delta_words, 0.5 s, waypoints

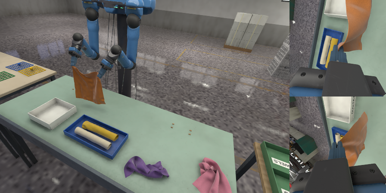R -523 478 1034, -6 75 -66, 22 66 72, 2. L -293 503 927, -51 77 -39, 26 57 78, 2. Base. Camera 824, 5 58 81, 100 -8 0

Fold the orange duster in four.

R right 3 down 12 away 1 cw 8 tipright 8 close 1 L right 5 up 11 tipnear 3 ccw 2 tipright 2 close 1 B500500500
